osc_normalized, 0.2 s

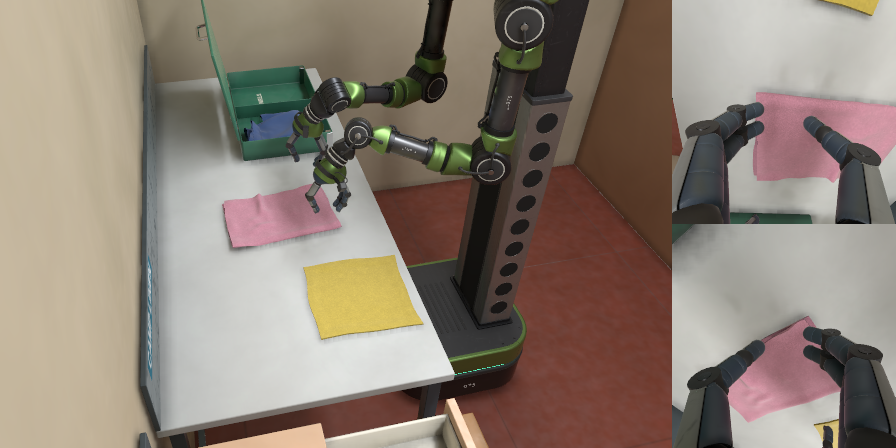R 500 -123 903, 6 -1 -100, -92 38 -6, 42, tips 0 -30 146, 12 29 146, -12 29 146. L 487 95 888, 7 1 -100, 99 12 7, 43, tips 0 31 146, 12 -30 147, -12 -29 147. Base. Camera 789 1395 1953, -19 -74 -65, -97 24 1

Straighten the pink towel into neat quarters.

[-0.035, 0.091, -0.031, -0.006, -0.011, 0.180, 0.32, 0.000, 0.000, 0.000, 0.000, 0.000, 0.000, 0.000, 0.007, 0.000, -0.029, -0.027, -0.016, 0.002, 0.002, -0.013, 0.31, 0.000, 0.000, 0.000, 0.000, 0.000, 0.000, 0.000, 0.000, 0.000, 0.000, 0.000, 0.000]
